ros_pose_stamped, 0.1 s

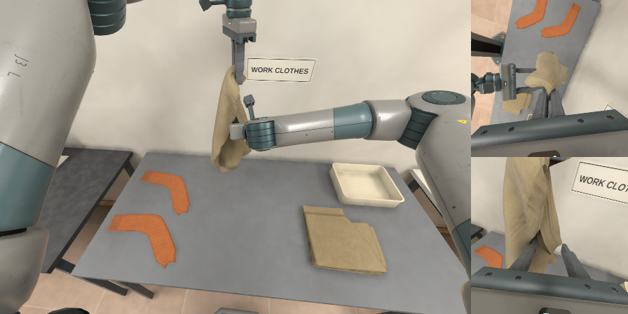R 714 36 1245, 82 22 -53, 25 -97 0, 63. L 738 60 1412, 0 0 -100, 88 47 0, 6. Base. Head 6 45. Camera 140 8 1658, 70 7 -71, 10 -100 0
right_pose: {position: {x: 0.7139, y: 0.0365, z: 1.2446}, orientation: {x: -0.866, y: -0.112, z: -0.483, w: 0.063}}
right_gripper: {position: 0.0629}
left_pose: {position: {x: 0.7384, y: 0.0597, z: 1.4121}, orientation: {x: 0.516, y: 0.857, z: -0.001, w: 0.000}}
left_gripper: {position: 0.0063}
base: {forward: 0.0000, left: 0.0000, turn_left: 0.000}
head: {pan: 0.099, tilt: 0.780}

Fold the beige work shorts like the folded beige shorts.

right_pose: {position: {x: 0.7251, y: 0.0391, z: 1.2375}, orientation: {x: -0.866, y: -0.112, z: -0.483, w: 0.063}}
left_pose: {position: {x: 0.7381, y: 0.0599, z: 1.4130}, orientation: {x: 0.515, y: 0.857, z: 0.000, w: 0.000}}
left_gripper: {position: 0.0057}
